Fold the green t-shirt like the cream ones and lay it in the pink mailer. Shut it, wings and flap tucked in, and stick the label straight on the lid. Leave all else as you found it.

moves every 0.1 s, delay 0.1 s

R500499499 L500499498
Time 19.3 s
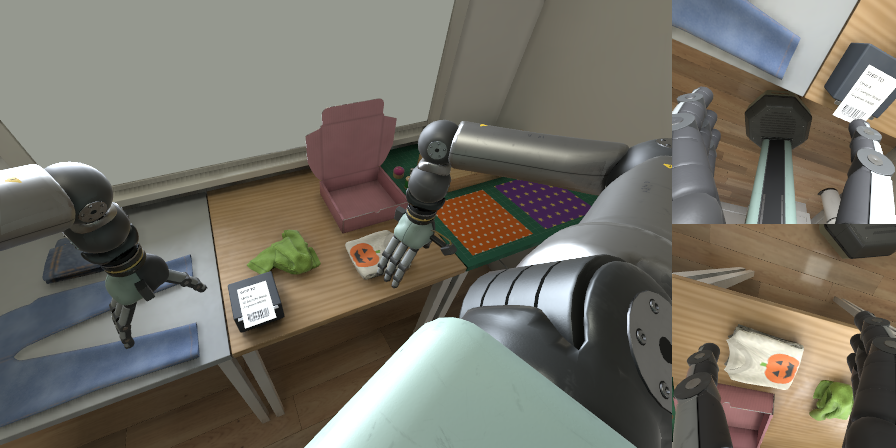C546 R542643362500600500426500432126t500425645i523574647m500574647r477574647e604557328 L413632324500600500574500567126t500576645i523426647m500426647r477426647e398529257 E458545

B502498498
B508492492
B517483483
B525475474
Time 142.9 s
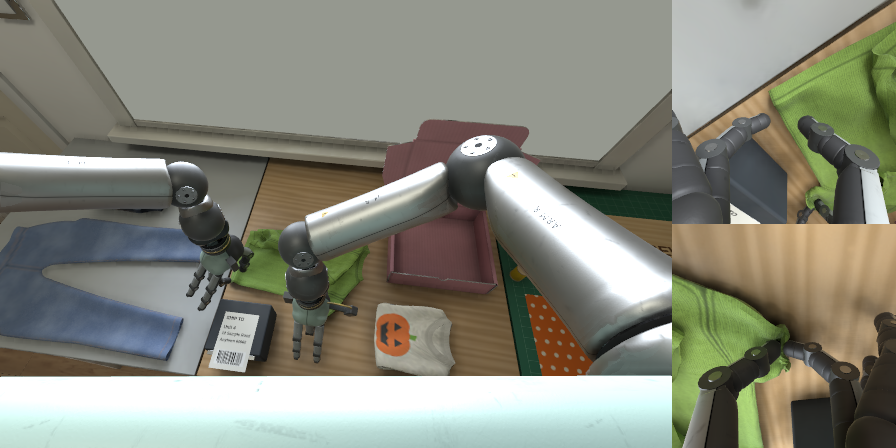C558 R485679299500600498485498401000t500489642i523587640m500507643r477587641e549573319 L436670325498600498571503570026t500523645i523397629m500479647r477399631e383557301 E500557

Ri500493504
Ri500494503r500499500
Rt500512495m500483492r500500499
Rr500499500
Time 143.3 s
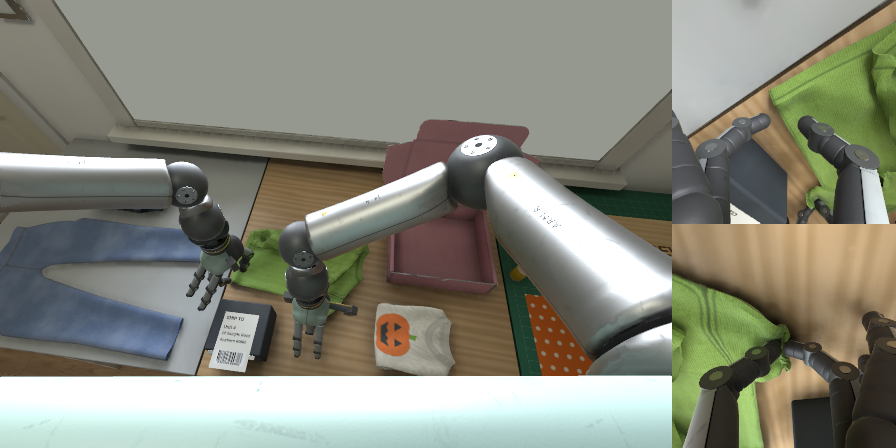C558 R485679299500600498485498401000t500489643i523579645m500507643r477583643e549573319 L436670325498600498571503570026t500523645i523397629m500479647r477399631e383557301 E500557

Rr500497501
Rr500495502
R501500500
R502495501499500500500r500497501
R502488502
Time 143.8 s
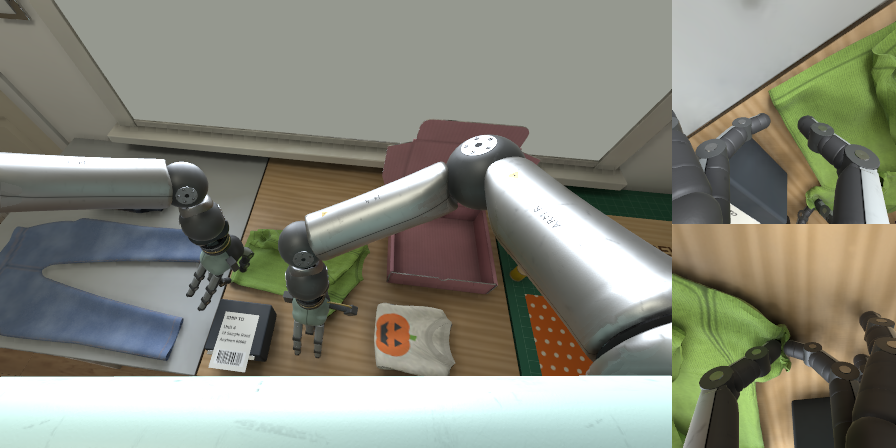C558 R485679299500600498485498401000t500489643i523578645m500507643r477579644e549573319 L436670325498600498571503570026t500523645i523397629m500479647r477399631e383557301 E500557

R501483503499500501500m500482491
R501482504498500501500t500513494
R502481505
R502481506499500500500
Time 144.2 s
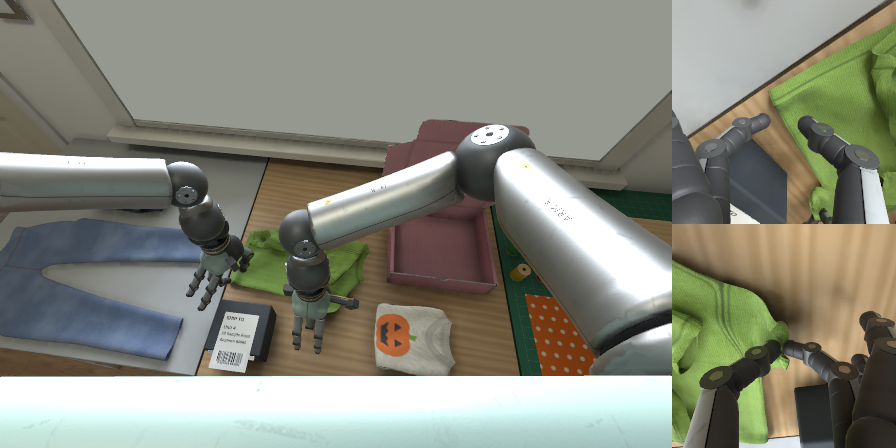C558 R486674300499600497485497401000t500489643i523578645m500506643r477578645e551569320 L436670325498600498571503570026t500523645i523397629m500479647r477399631e383557300 E500557

R503479510
R504479512
R504480514
R505484515
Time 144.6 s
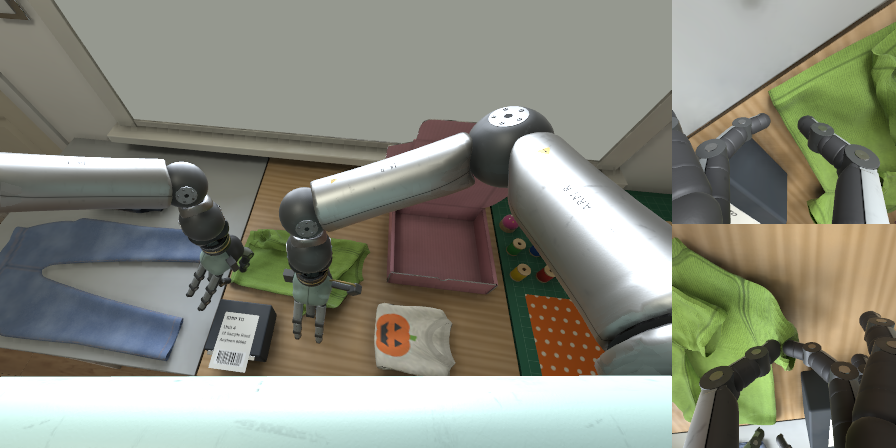C558 R487664305499600495485495401000t500489643i523578645m500506643r477578645e554564321 L436670325498600498571503570026t500523645i523397629m500479647r477399631e383557301 E500557

R504487517
R504490517
R504492517
R504494517
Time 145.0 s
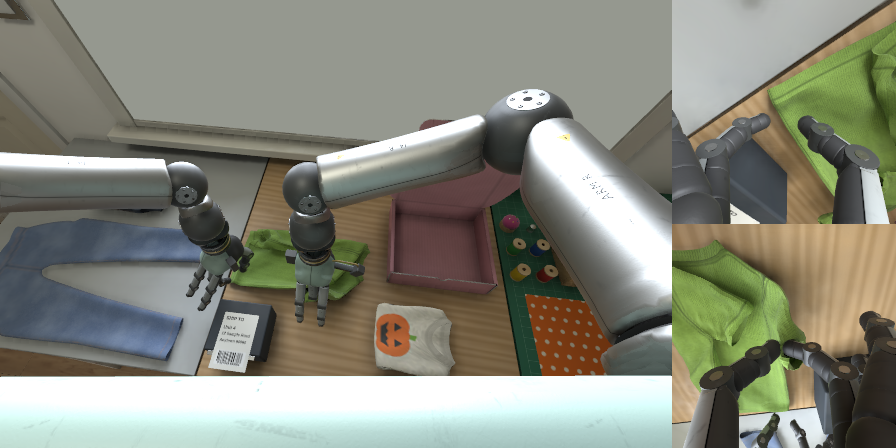C558 R488658312499600495485495401000t500489643i523578645m500506643r477578645e556559322 L436670325498600498571503570026t500523645i523397629m500479647r477399631e383557301 E500557

R504496516
R504497514e501492501
R502498508e499494501
Re499499500
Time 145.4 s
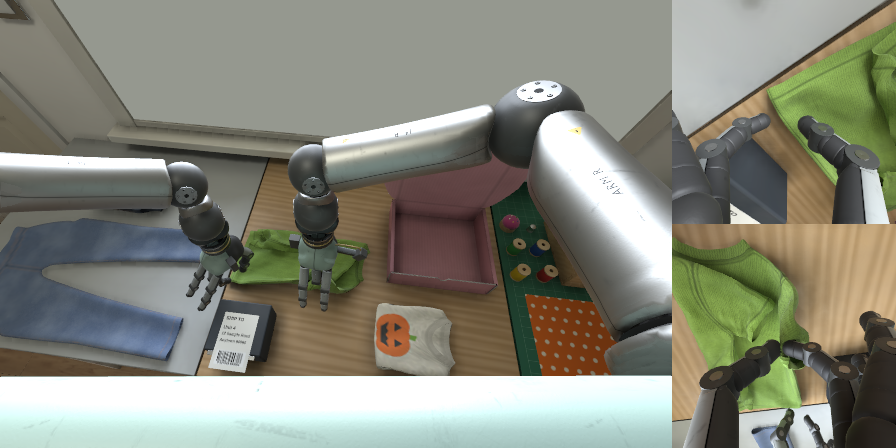C558 R489657320499600495485495401000t500489643i523578645m500506643r477578645e558556323 L436670325498600498571503570026t500523645i523397629m500479647r477399631e383557300 E500557

hold
hold
hold
hold
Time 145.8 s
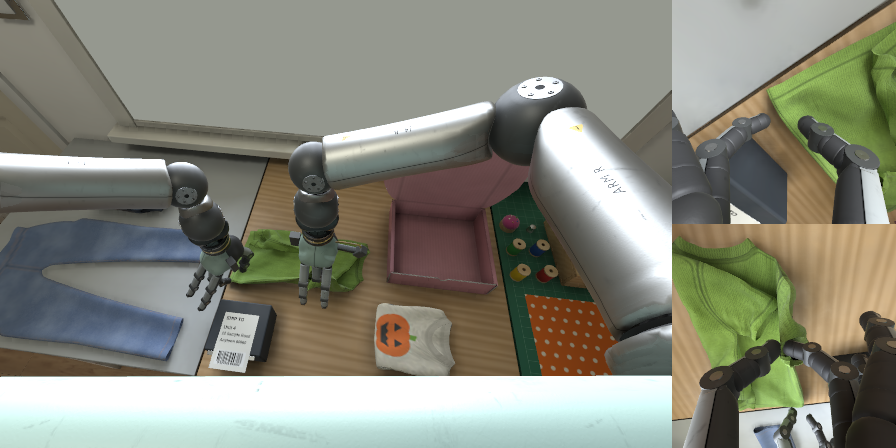C558 R489657320499600495485495401000t500489643i523578645m500506643r477578645e558556323 L436670325498600498571503570026t500523645i523397629m500479647r477399631e383557300 E500557

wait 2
R501497500 L502501498500501500500t500504500m500496500
R501495500 L503503496501502499500t500505500m500495500
R501493500 L504505496501503499500
R501492500 L504507496501503499500
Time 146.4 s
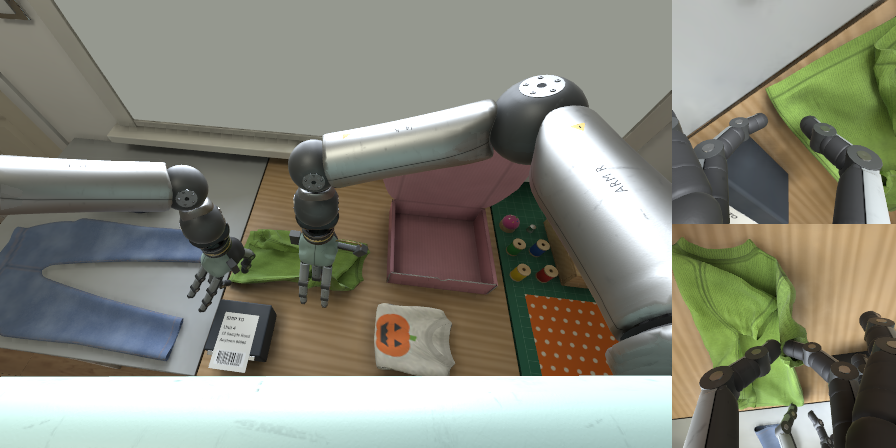C558 R489656321499600495485495401000t500489643i523578645m500506643r477578645e558556323 L436671324499600498573502569033t500526645i523397629m500475647r477399631e383557300 E500557

R501493500 L503508497501503499500
R501494500e498490501 L502508498501503499500
L501508499
L501508499
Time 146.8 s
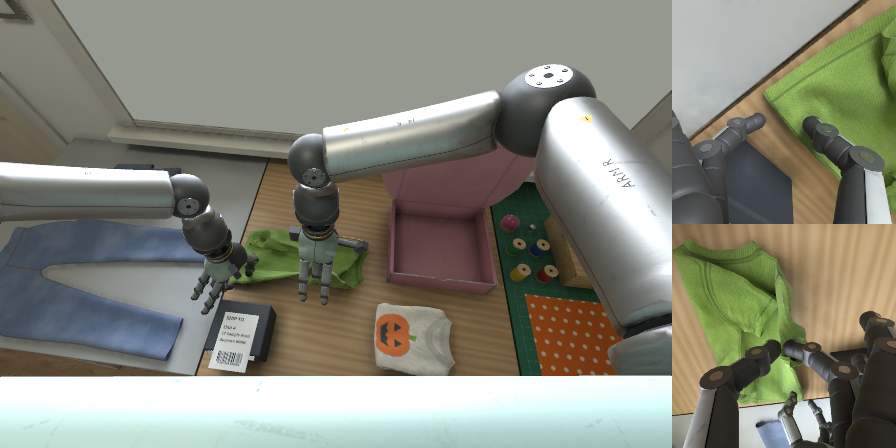C558 R489653321499600495485495401000t500489643i523578645m500506643r477578645e558553323 L437675323500600500576500566036t500528645i523397629m500474647r477399631e383560300 E500557

L501508499
L501506499
L501503499
hold
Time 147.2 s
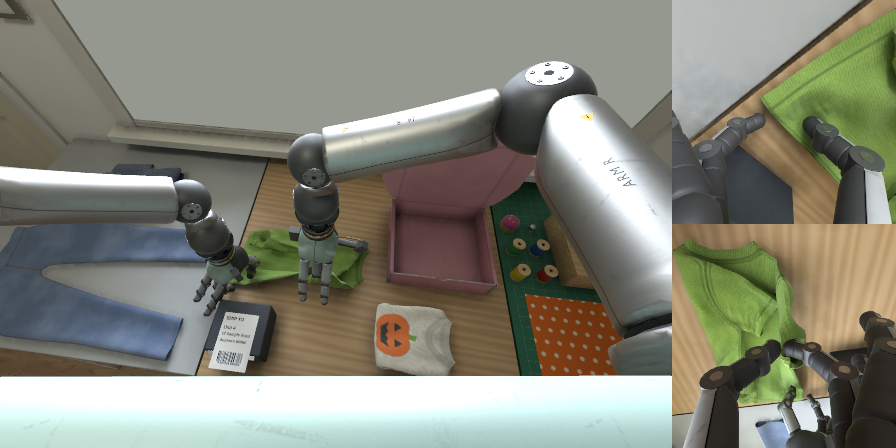C558 R490653321499600495485495401000t500489643i523578645m500506643r477578645e558552323 L437678323500600500576500566036t500528645i523397629m500474647r477399631e383562300 E500557

hold
L501500499t500499501m500502500r500498498
L502501500t500498500m500504499
L503501501t500493499i500502502m500512497r500501500
L503501501t500498500i500501500m500502500r500498498
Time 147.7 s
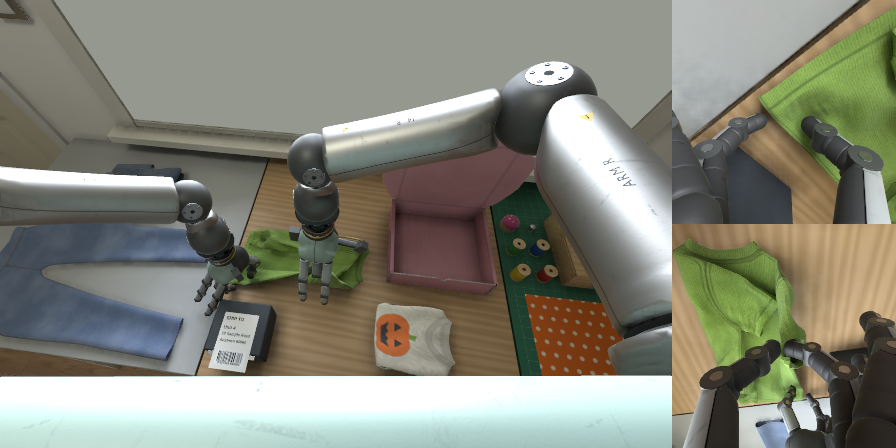C558 R490653321499600495485495401000t500489643i523578645m500506643r477578645e558552323 L438678324500600500576500566031t500526645i523397629m500477646r477400631e384562300 E500557

Lt500496501m500502501
L502500500t500497499m500504499
L502500500t500490497i500501500m500516494r500500499
L503501501t500484494i500503502m500525489r500504503
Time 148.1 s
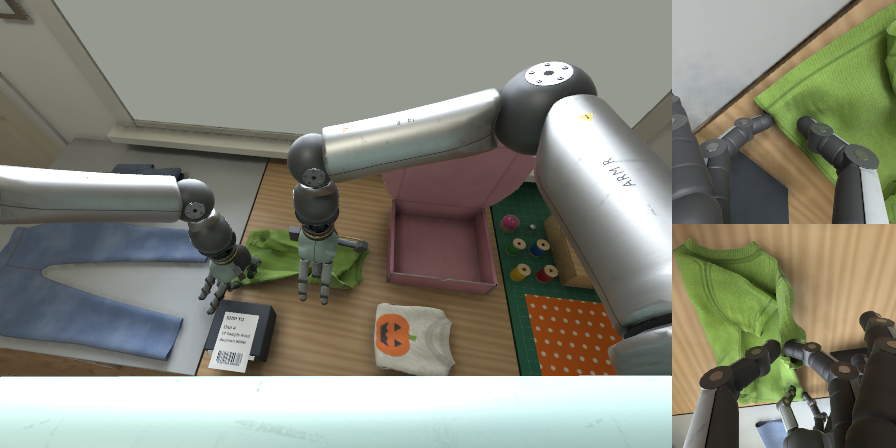C558 R490653321499600495485495401000t500489643i523578645m500506643r477578645e558552323 L439678324500600500576500566020t500521644i523402633m500483645r477401632e384562301 E500557

L503500501i500504503m500520492r500506504
L503499501t500489497i500503503r500504503
L503499501t500490497i500502501m500511496r500502501
L503499501t500489497i500501501
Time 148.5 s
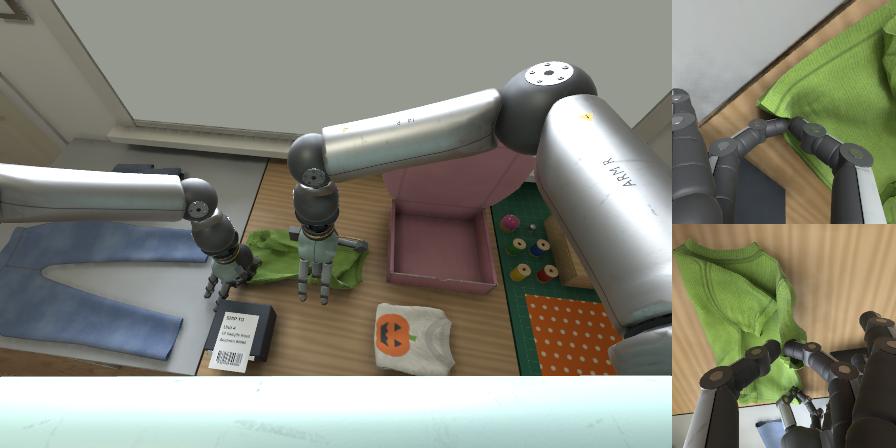C558 R490653321499600495485495401000t500489643i523578645m500506643r477578645e558552323 L440679325500600500576500566000t500513642i523409639m500496641r477411640e385562302 E500557

L503499501t500489496i500503502m500513495r500499500
L503499501t500488495i500505503
L503499501t500488495i500503502m500514494
L503500501i500502501r500501500
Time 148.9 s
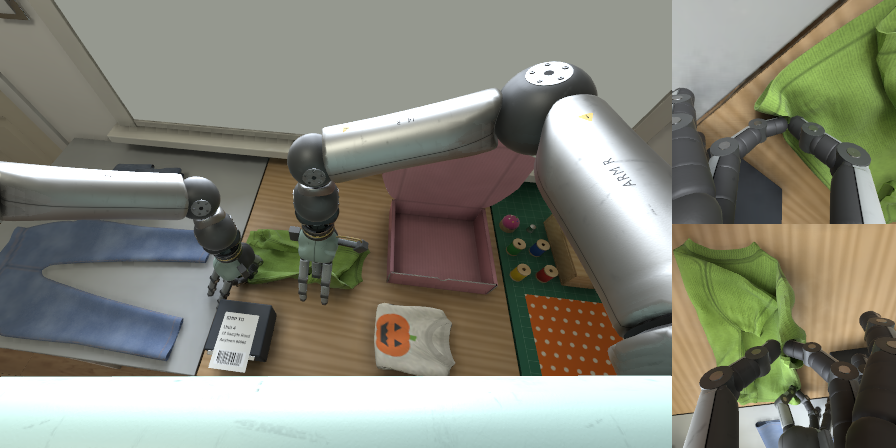C558 R490653321499600495485495401000t500489643i523578645m500506643r477578645e558552323 L440679326500600500576500565000t500513643i523413641m500496642r477412640e386562302 E500557

Lt500487495i500502501m500514493r500503502
Li500501500m500515493r500504502
Li500502501r500504502
Li500503501r500502501
Lt500487494r500503501
Li500503501r500503501
Li500504502r500503501
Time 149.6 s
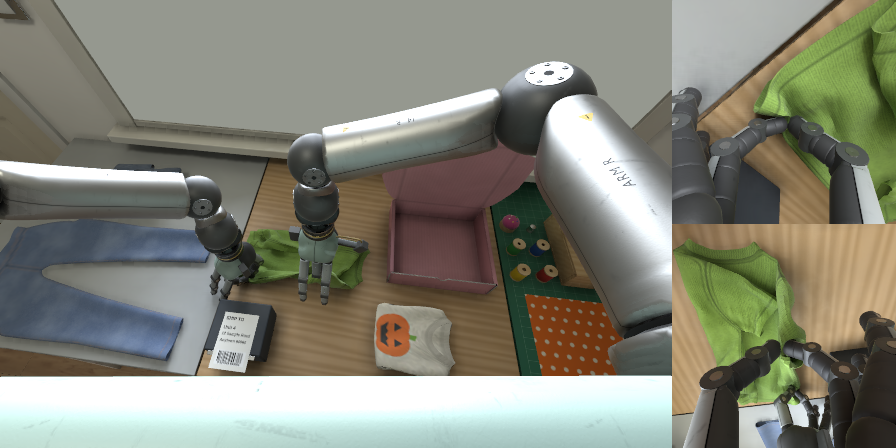C558 R490653321499600495485495401000t500489643i523578645m500506643r477578645e558552323 L441679326500600500576500565000t500512643i523419643m500496642r477418644e387563303 E500557

Lr500504502
R501499500 L500499499i500503501
R501501502 L499494499499498501500
R502504504 L498488498499496502500
R502505505 L498487499499495502500t500486494m500516492
R502504505 L498490499498494502500
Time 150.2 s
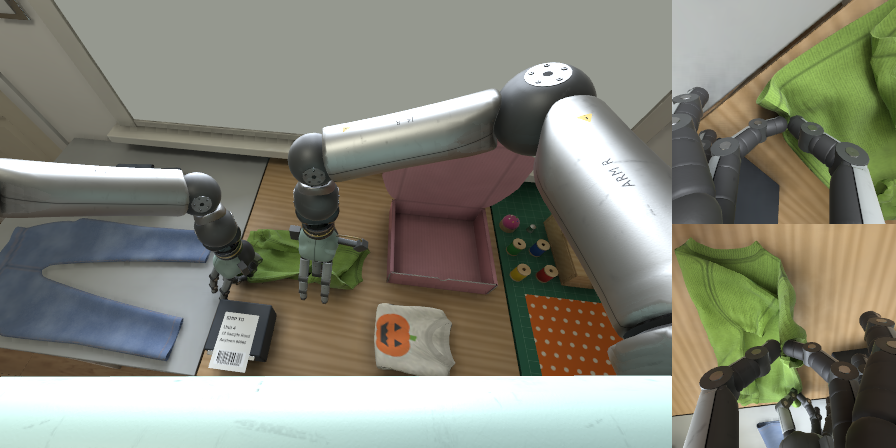C558 R490654322499600495485495401000t500489643i523578645m500506643r477578645e558552323 L440676326499600499574501568000t500512643i523423645m500496642r477422645e387561303 E500557

R502503505 L498493500498493502500
R502503506 L499495502499493501500
R502503507 L500496504500493501500
R503503507 L501496506500492501500t500491496m500510496
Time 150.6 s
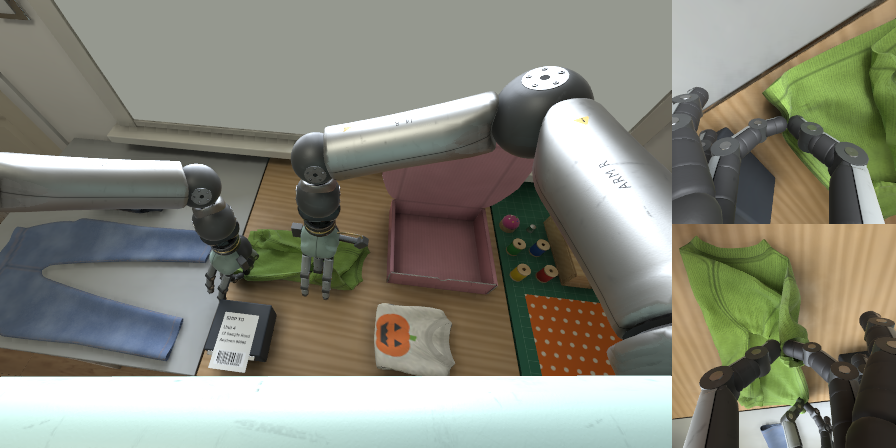C558 R490656325499600495485495401000t500489643i523578645m500506643r477578645e557553323 L439673326497600496567505574000t500512644i523423645m500496643r477422645e387560303 E500557

R503503508 L502496506499491501500t500493497m500506498r500501500
R503503509 L501497507499491500500
R503504509 L501498507500491500500m500507498
R503505510 L501499507500491501500m500508497r500499500
